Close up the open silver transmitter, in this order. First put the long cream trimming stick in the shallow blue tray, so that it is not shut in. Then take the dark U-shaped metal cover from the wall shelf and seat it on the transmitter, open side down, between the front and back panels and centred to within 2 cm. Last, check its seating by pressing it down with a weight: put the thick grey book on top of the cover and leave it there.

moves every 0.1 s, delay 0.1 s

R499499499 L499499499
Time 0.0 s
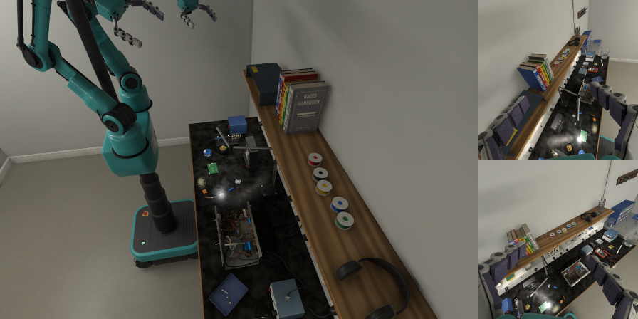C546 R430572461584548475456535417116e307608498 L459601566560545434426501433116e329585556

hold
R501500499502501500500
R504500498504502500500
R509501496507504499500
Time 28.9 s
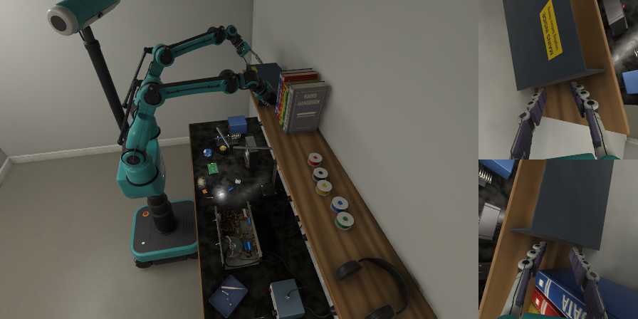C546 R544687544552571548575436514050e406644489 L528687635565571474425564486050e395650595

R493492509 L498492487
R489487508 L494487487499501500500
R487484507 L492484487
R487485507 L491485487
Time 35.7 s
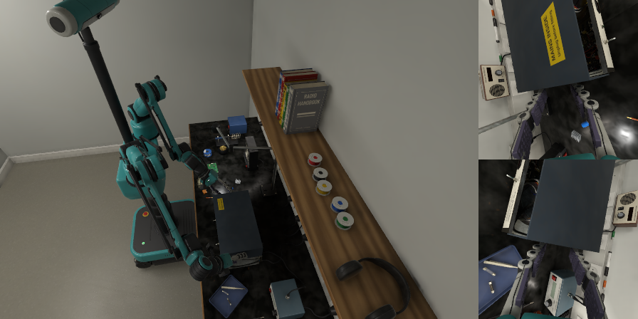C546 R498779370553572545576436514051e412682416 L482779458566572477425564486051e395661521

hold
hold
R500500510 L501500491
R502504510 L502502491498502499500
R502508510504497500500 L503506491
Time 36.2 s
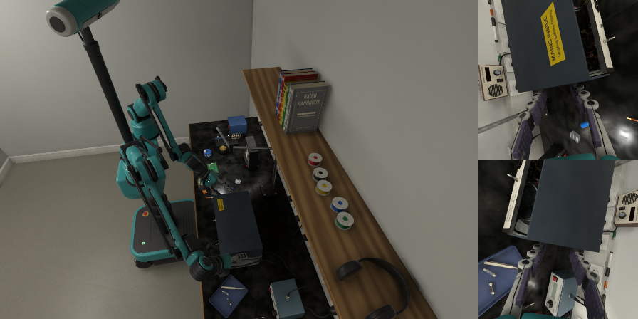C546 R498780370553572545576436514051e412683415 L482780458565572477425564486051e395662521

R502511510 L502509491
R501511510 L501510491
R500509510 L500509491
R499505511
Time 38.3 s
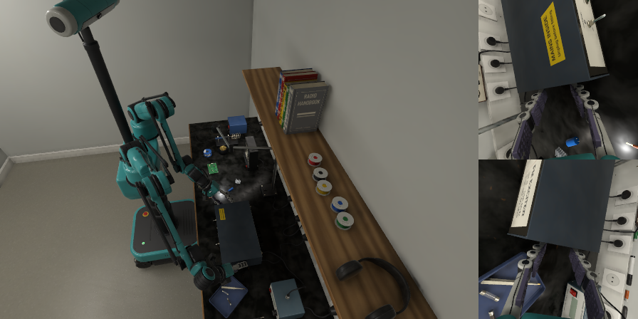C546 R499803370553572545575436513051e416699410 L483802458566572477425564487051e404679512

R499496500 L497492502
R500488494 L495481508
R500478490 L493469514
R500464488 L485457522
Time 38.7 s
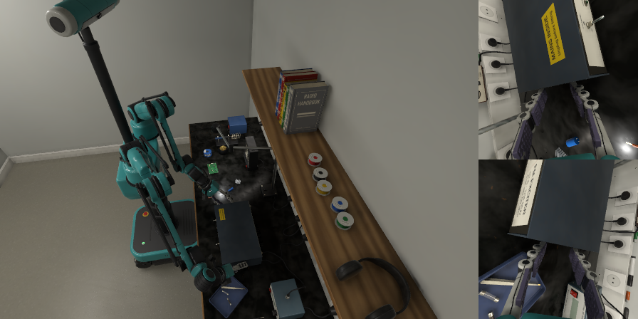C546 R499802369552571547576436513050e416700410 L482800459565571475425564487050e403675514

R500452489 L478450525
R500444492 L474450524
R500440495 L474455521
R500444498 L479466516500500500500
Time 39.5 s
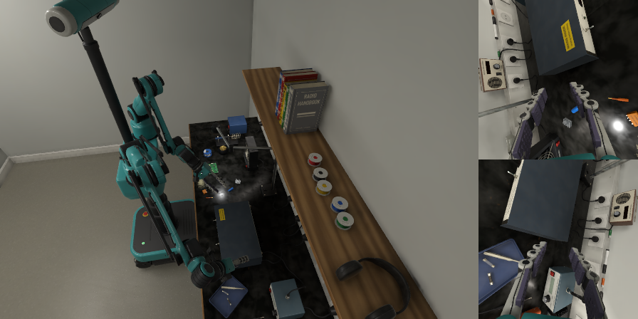C546 R499774365552571548576436514050e412686414 L472778470565571474424564487050e392656526

hold
R499495501
hold
hold
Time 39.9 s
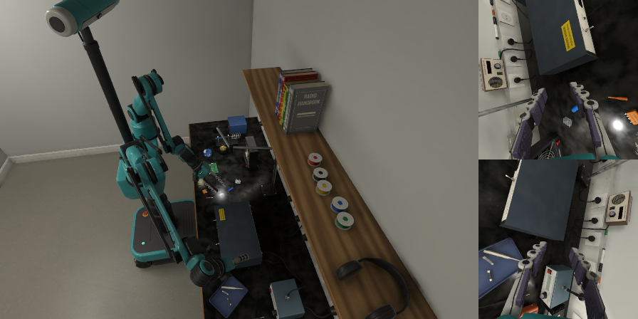C546 R500770365552571548575436514050e412684414 L472778470565571474425564487050e391655526

hold
hold
R499498502
R499498503 L499498502
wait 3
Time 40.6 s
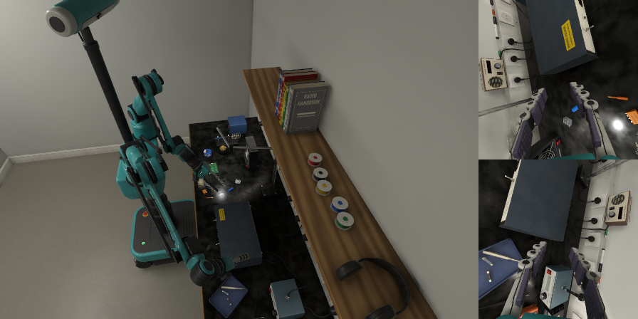C546 R500771365552571548575436513050e412684415 L472778470565571474425564487050e391655526

hold
R498497501 L499498501
R498493501e501499499 L499494501e501497499
R498485501e501492499 L499486501e501490499
R499476501e501484499 L499477501e500481500
R499468501e501477499 L498469501e498474501
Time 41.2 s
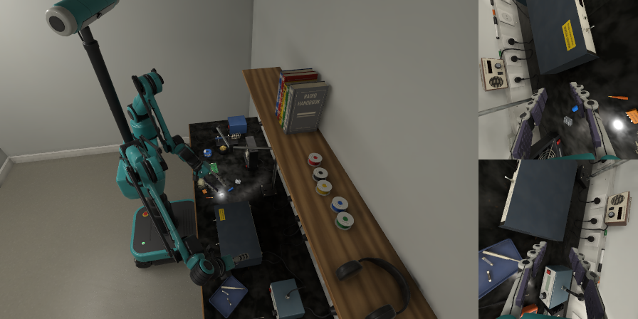C546 R499769365552571548575436513050e412682415 L472776470565571474425564487050e391654526

R499464501e501474499 L498465501e498470502
R499466501e501474499 L499466501e499471501
R499469501e501475499 L499469501e501472499
R499469501e501475498 L499469501e502472498
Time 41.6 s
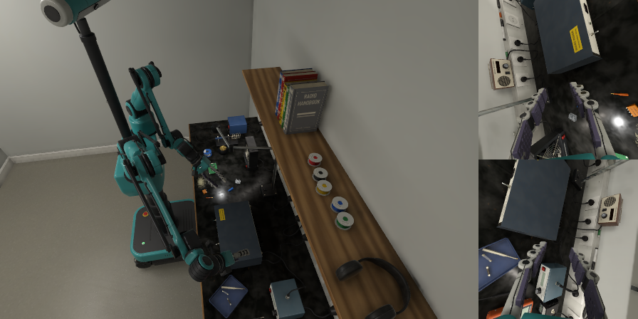C546 R499758365552571548575436514050e411671415 L472766470565571474424564487050e390643527

R499469501e501474498 L499469501e501472498
R498468501e501474498 L499469501e501472498
R498468501e501475498 L499469501e501472498
R498469501e501476498 L499470501e502473498
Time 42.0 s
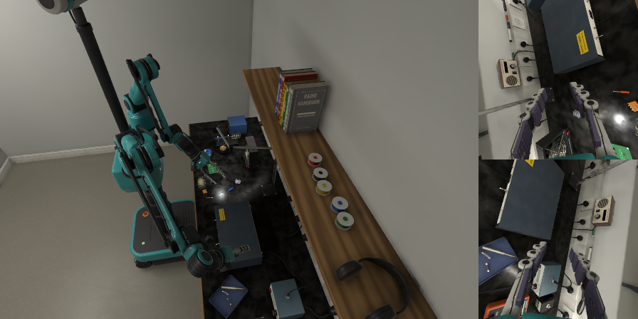C546 R500750365552571548575436513050e411664415 L472757470565571474424564487050e390636527

R499472501e502478498 L499472501e502475497
R499478501e503481497 L499478501e505479495
R499486501 L498486501
hold
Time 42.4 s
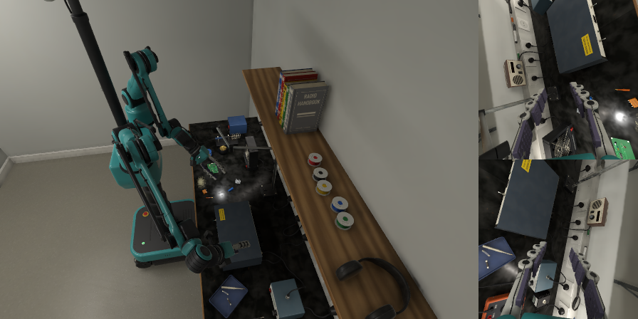C546 R499741365552571548575436514050e412654415 L472749470565571474425564487050e391626527

hold
hold
hold
R499490506501501500516
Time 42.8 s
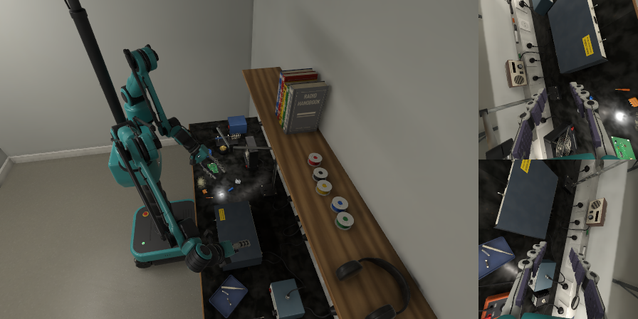C546 R500741365552571548575436513050e412654415 L472748470565571474425564487050e391626526

R499483511502503501500 L499498501
R501471519503506502500
R501461526505508502500
R502450533506511503500
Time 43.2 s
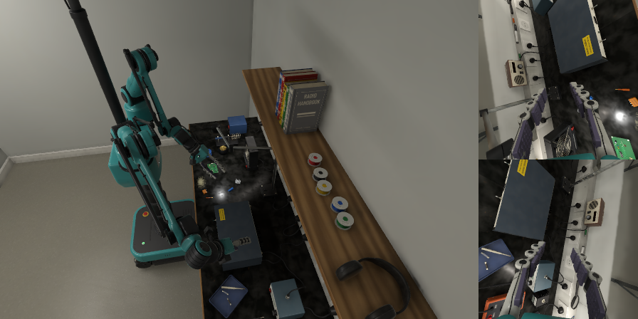C546 R500736368553570548577436509066e410647418 L472748470565571474425564487050e391625526

R503442538508512503500
R504437541509514504500
R504435543509514504500
R504435544509514504500
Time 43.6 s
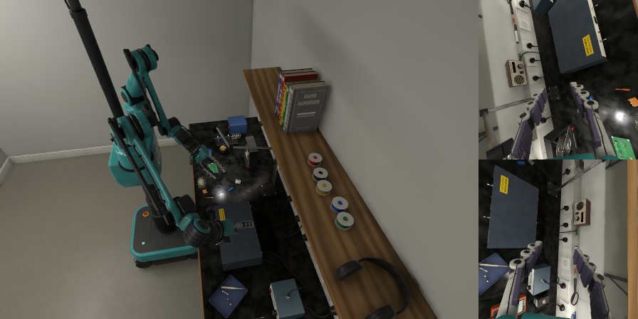C546 R501721378556569546579439496066e407635426 L472748470565571474425564487050e391625526

R503435544509514503500
R504435544509514503500
R504436545509514503500
R506437546509515503500
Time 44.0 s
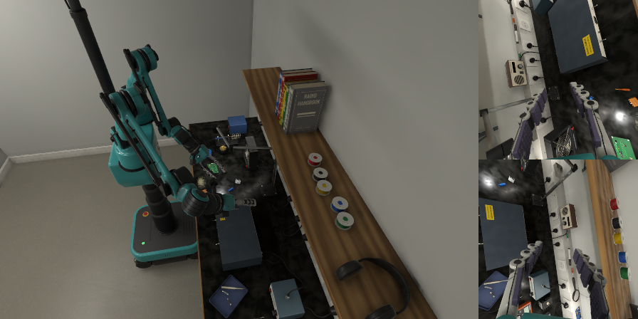C546 R503701392560567543580444478066e401621440 L472748470565571474425564487050e391626526

R507439547510515504500
R508440549510515504500
R509441550510515504500
R511443552510516503500
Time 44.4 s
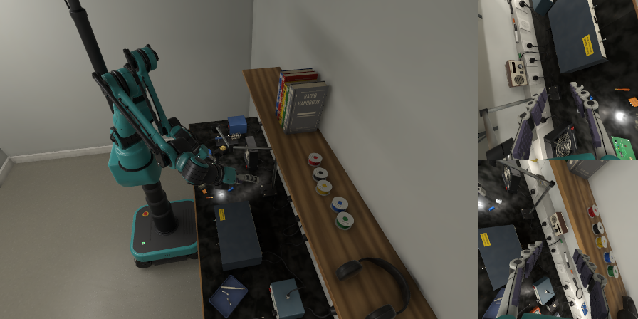C546 R506682406564566540577450459066e393612454 L472748470565571474425564487050e391626526

R512445553510516503500
R513447555510516503500
R515448556510516504500
R516450557510516504500
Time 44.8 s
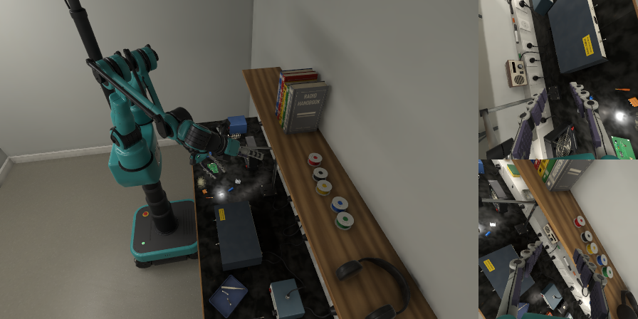C546 R510665422567565535570459442066e384607466 L472748470565571474425564487050e391626526

R518452559511517504500
R519455560511517503500
R520457561511517503500
R520459562511517503500
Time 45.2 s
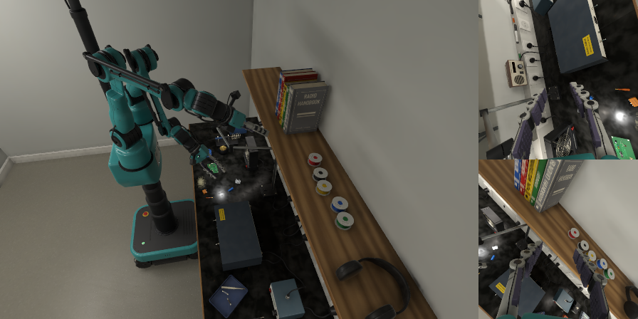C546 R516650440570565530560470426066e378605474 L472748470565571474425564487050e391626526

R522461563511517504500
R523463564511517504500
R524465564511517504500
R525467565510517503500
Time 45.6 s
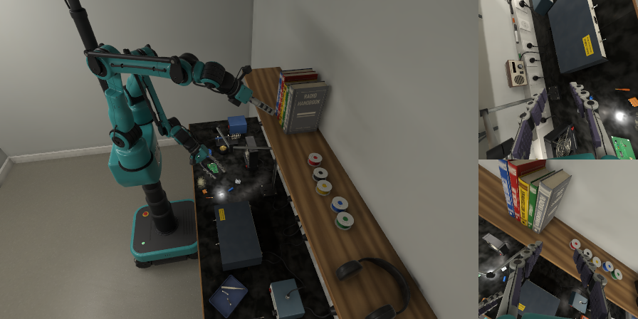C546 R524638459572566524546482413066e376604477 L472748470565571474425564487050e391626526

R525470564510516503500
R523473559510515503500
R520478551509513503500
R515483539507510502500
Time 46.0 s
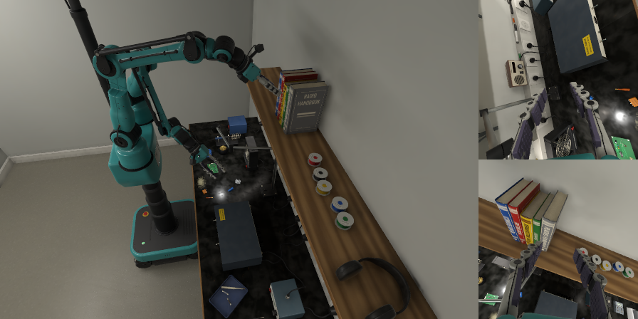C546 R532629478572567518530493405066e382605479 L472748470565571474425564487050e391626526

R510488528505507501500
R505492517
hold
hold
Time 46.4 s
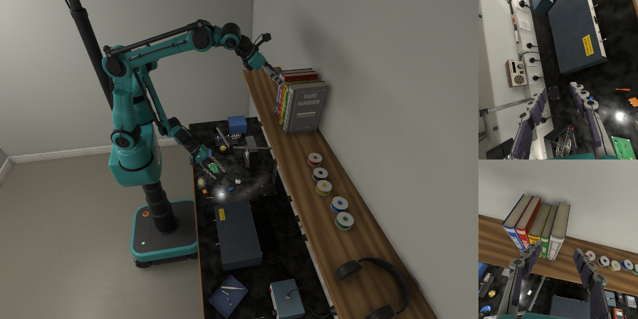C546 R537625489572567515520500402066e387606480 L472748470565571474425564487050e391626526

hold
hold
R505500503
R512502504
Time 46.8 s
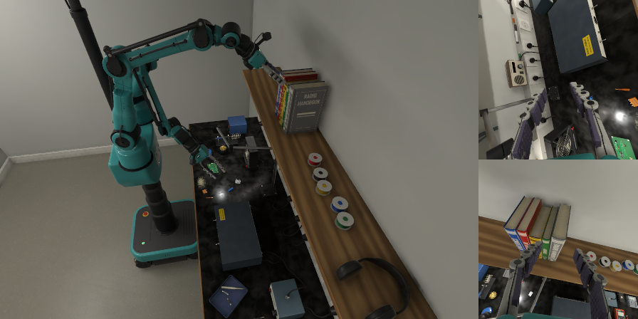C546 R537625489573567515520500402066e387606480 L472748470565571474425564487050e391626526

R524506507500501500500
R534509509500502500500
R544512511
R550513513500502500500
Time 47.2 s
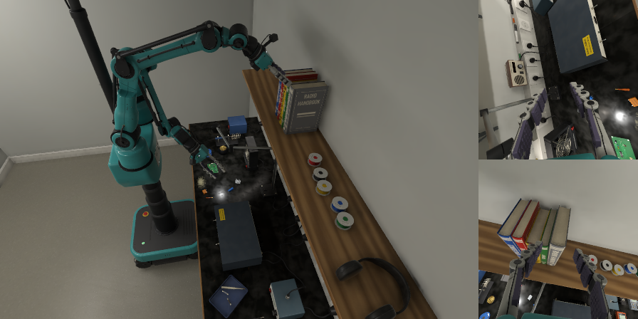C546 R546627491573567514519500402066e394608481 L472748470565571474425564487050e391626526

R547514513500502500500
R542514511
R534515509
R528515507500501499500
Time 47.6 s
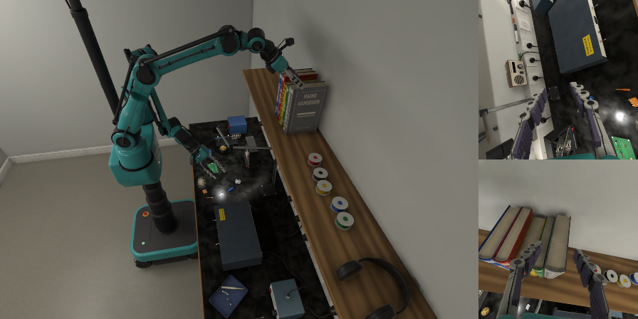C546 R561632494572568513517500402066e410615482 L472748470565571474424564487050e391626526

R521513506
R516510505
R509506504
hold
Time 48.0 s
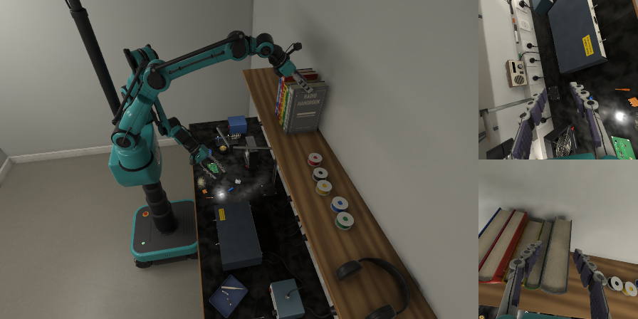C546 R568637496573567513517500401066e418620483 L472748470565571474425564487050e391626526

hold
hold
hold
hold
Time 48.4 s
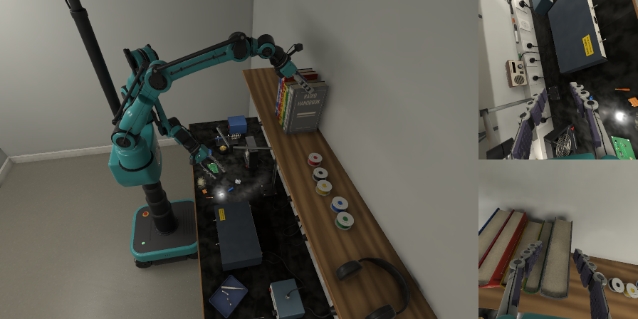C546 R569638496573567513517500401066e420621483 L472748470565571474425564487050e391626526

R499498501500500500460
R498498501500500500460
R498498501500500500460
R498498501500500500460
R498497501500500500490
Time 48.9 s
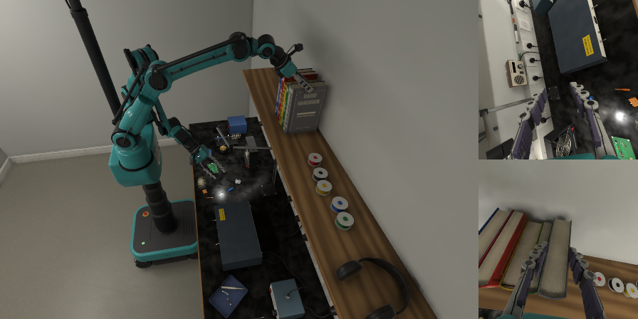C546 R569638496573567513517500401044e420621483 L472748470565571474425564487050e391626526

R496491501500500500490
R493485499500500500490
R489481497
R485481496
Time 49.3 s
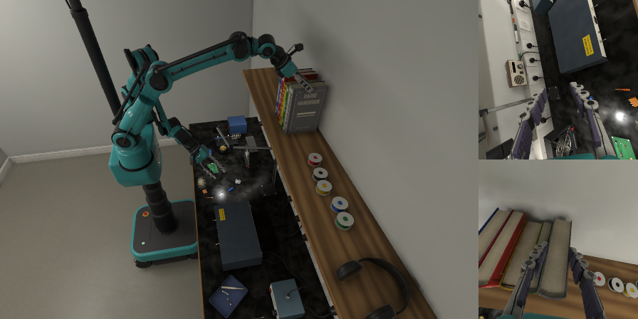C546 R569637495572568513517500401044e420622483 L472748470565571474424564487050e391626526

R485482497500500498500
hold
hold
hold
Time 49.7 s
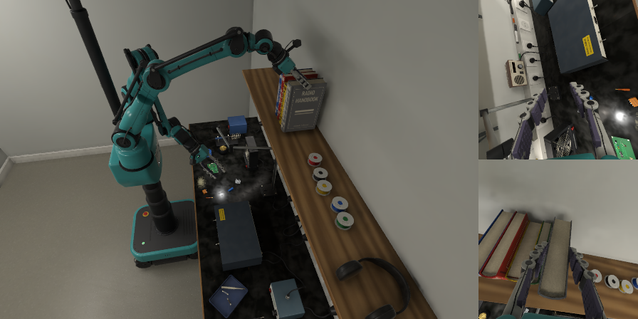C546 R566633494573568513517500401044e418620482 L472748470565571474425564487050e391625526

hold
hold
hold
hold
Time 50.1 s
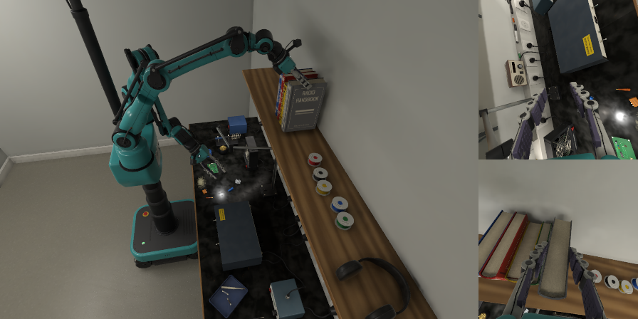C546 R567633494573568513517500401044e418620482 L472748470565571474424564487050e391625526

R495494501500500498500
R494494501
hold
hold
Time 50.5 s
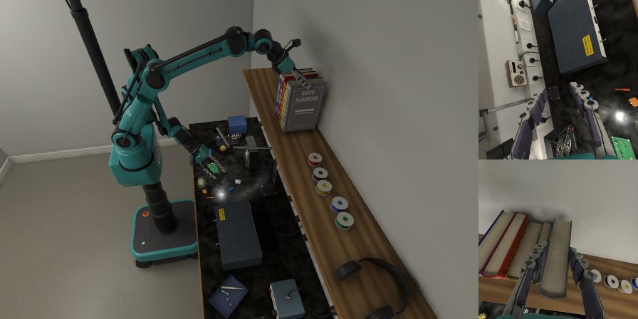C546 R566633494573567513517500401044e417619482 L472748470565571474424564487050e391625526

hold
hold
hold
R492494499
R485494496
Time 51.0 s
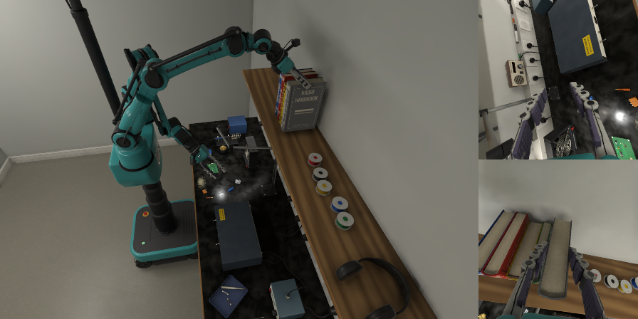C546 R565632494573567513517500401044e416619482 L472748470565571474424564487050e391625526

R476493491
R468493486
R459491481500499500500
R452491477
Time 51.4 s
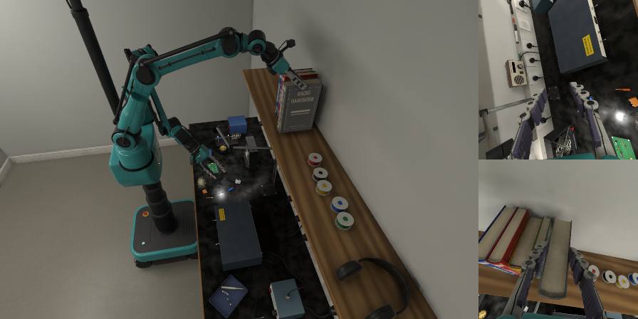C546 R559632491574567513517500401044e410615481 L472748470565571474424564487050e391625526

R444491473
R438491470500499499500
R434491468
R432491467
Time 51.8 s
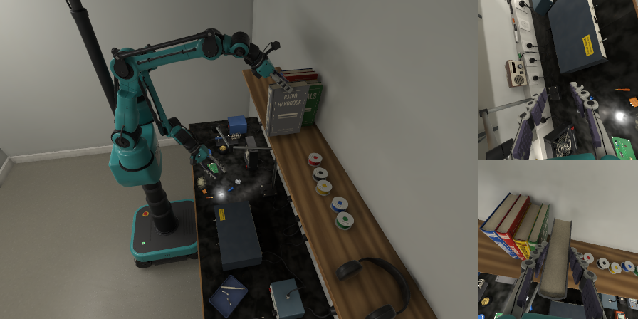C546 R543631482573567514518500402044e393608479 L472748470565571474424564487050e391625526

R432492466499499500500
R434493464
R437497461
R440501457
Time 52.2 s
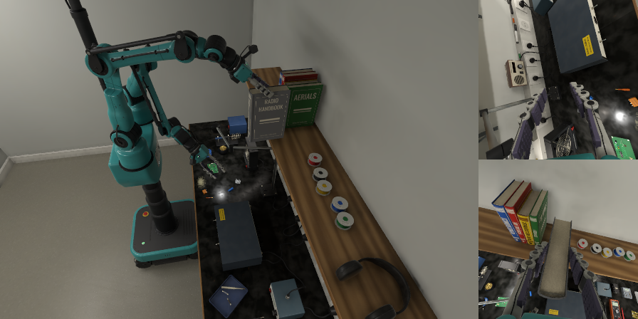C546 R522629471573567515520500402044e373604479 L472748470565571474424564487050e391625526

R445506452500500499500
R451511448
R458516444
R465521441
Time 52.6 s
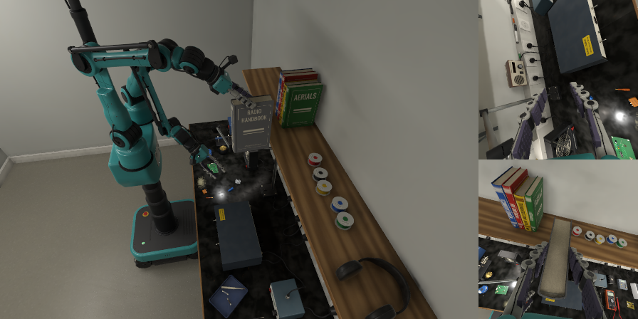C546 R506633456573567515520501402044e360604482 L472748470565571474425564487050e391626526

R472526440
R478529439499502500500
R482534441
R485539444
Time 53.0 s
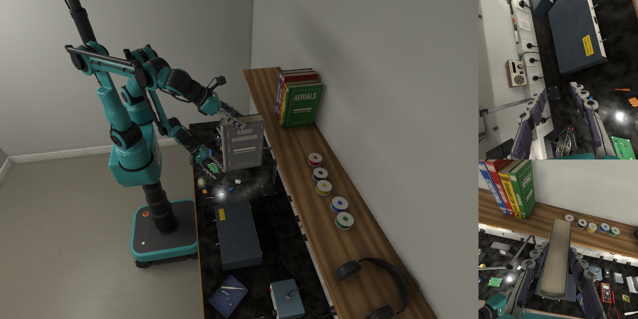C546 R497642437573567515520500402044e359604485 L472748470565571474424564487050e391626526

R486546450
R487552456
R489557465500501500500
R490561474
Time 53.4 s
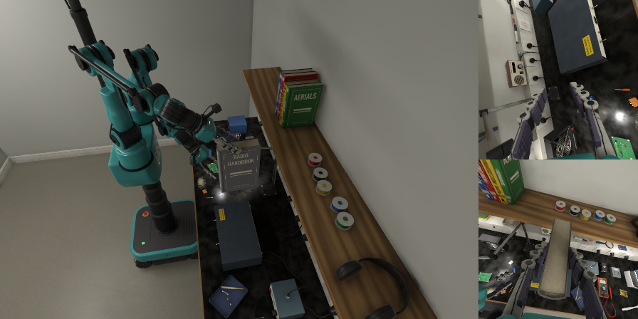C546 R494659421573567514519500402044e365604482 L472748470565571474424564487050e391626526

R492564483500501500500
R494566490
R495567496
R496568499
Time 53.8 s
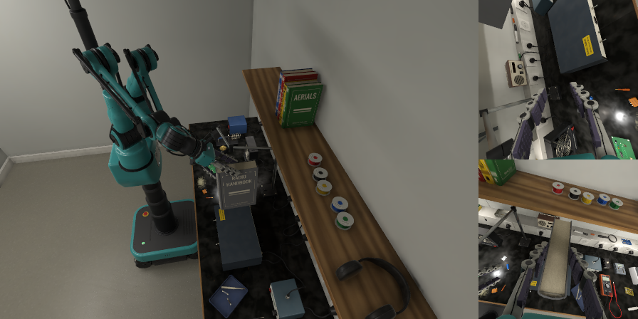C546 R493680415574566514518500402044e371604476 L472748470565571474424564487050e391625526

R496568501
R496567501
R496565501
R496561501
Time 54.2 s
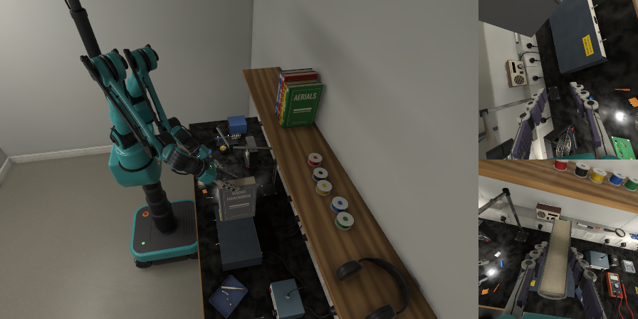C546 R493704414574566513518500402044e381606467 L472748470565571474424564487050e391625526

R495554501
R496546502
R496536502
R496527502
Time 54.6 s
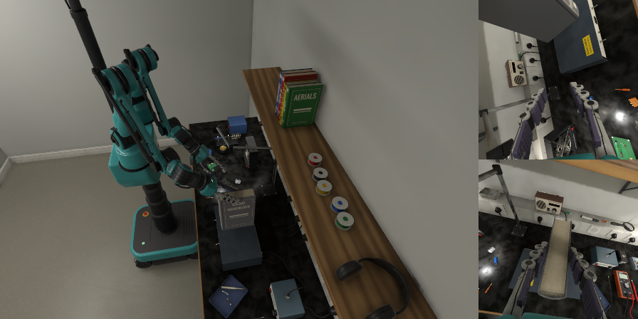C546 R493724414574566513518500402044e394612454 L472748470565571474424564487050e391625526

R496520501
R496515501
R497511501
R497507501
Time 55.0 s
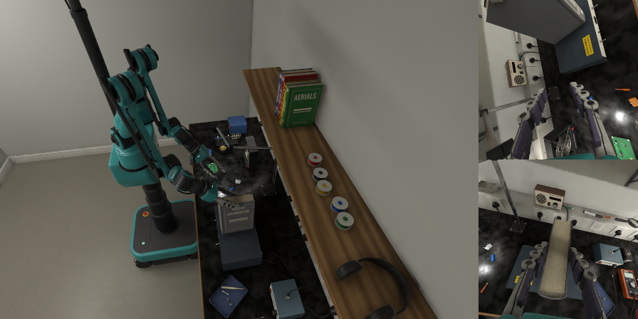C546 R492731414573567513518500402044e398615451 L472748470565571474424564487050e391625526

R498503501
hold
hold
hold
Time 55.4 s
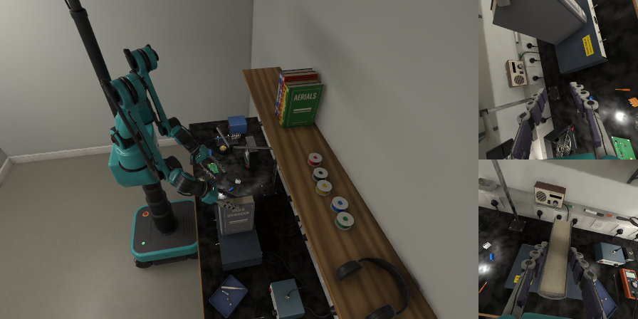C546 R492733414573567513518500402044e400616449 L472748470565571474424564487050e391625526

hold
hold
R498498501500500500536
hold
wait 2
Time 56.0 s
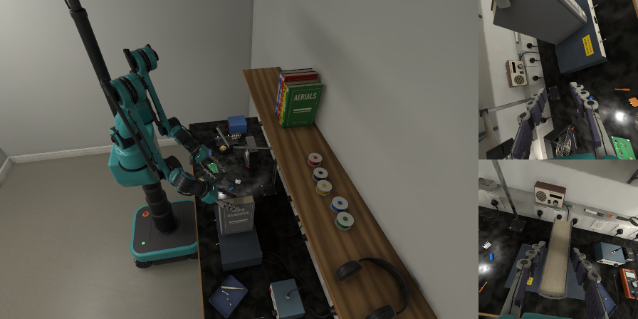C546 R492733415573567513518500402064e400616449 L472748470565571474425564487050e391625526

hold
hold
R498495501
R496487501
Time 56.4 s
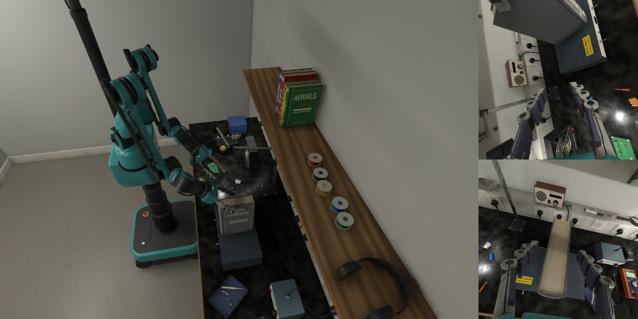C546 R492733414573567513518500402080e400617449 L472748470565571474425564487050e392626526

R493476500
R489464498
R484453495
R477445491
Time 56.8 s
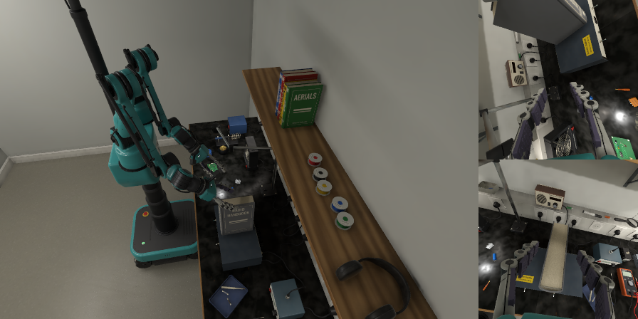C546 R490726414573567513518500402080e396614452 L472748470565571474425564487050e391626526

R473444489
R473447487
R477457489
R483467492
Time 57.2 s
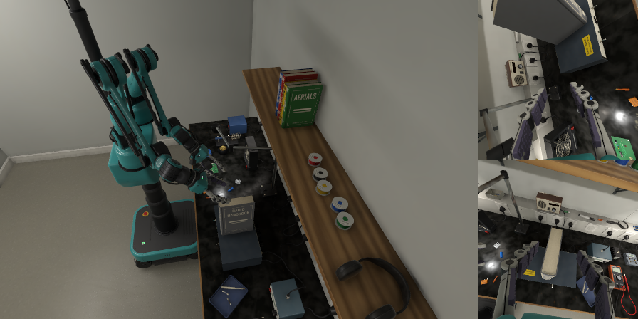C546 R483710410572568513518500402080e383607462 L472748470565571474425564487050e392626526

R489479495
R494488498
hold
hold
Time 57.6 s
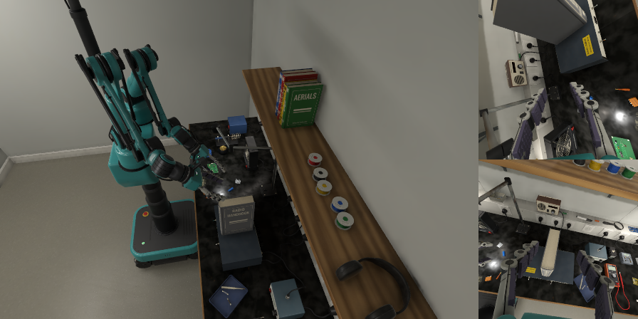C546 R480703408573567513518500402080e378606467 L472748470565571474425564487050e392626526

hold
hold
R498498501
R499498501
R500499501
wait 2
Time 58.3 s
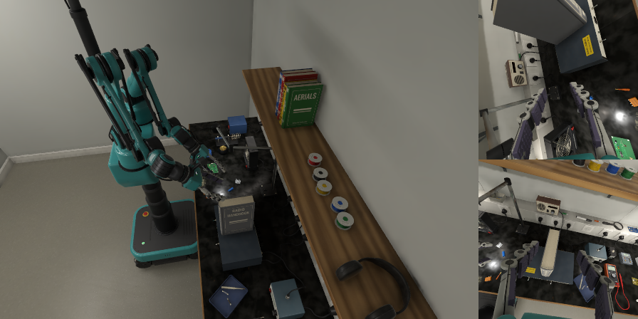C546 R480703408573567513518500402080e378606467 L472748470565571474425564487050e392626526

hold
hold
hold
hold
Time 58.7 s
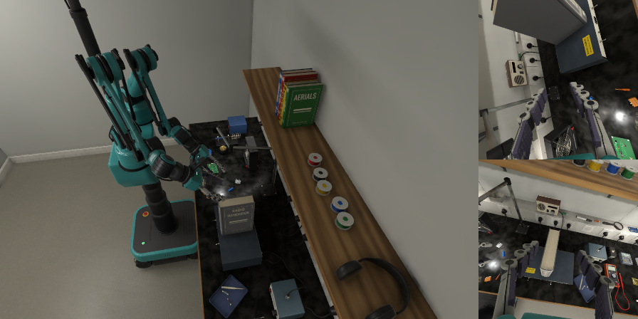C546 R480704408573567513518500402080e378606467 L472748470565571474425564487050e392626526

hold
hold
hold
